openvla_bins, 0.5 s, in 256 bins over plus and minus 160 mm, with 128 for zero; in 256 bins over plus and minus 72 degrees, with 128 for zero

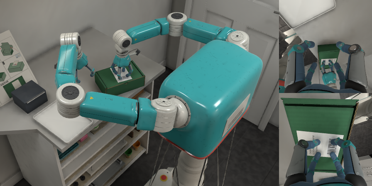R -89 -98 1640, -5 69 73, -26 69 -67, 40, tips 0 -27 123, 27 0 124, 0 27 124, -27 0 124. L -257 -91 1461, 7 52 85, -96 -21 20, 76, tips 0 45 123, 45 0 123, 0 -44 123, -45 0 123. Base. Camera 1164, 3 -71 -70

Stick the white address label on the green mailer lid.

126 125 131 128 128 128 83 128 128 128 128 128 128 128 128 128 128 128 128 128 128 128 128 128 128 153 128 128 128 128 128 128 128 128 128 128 128 128 128 128 128
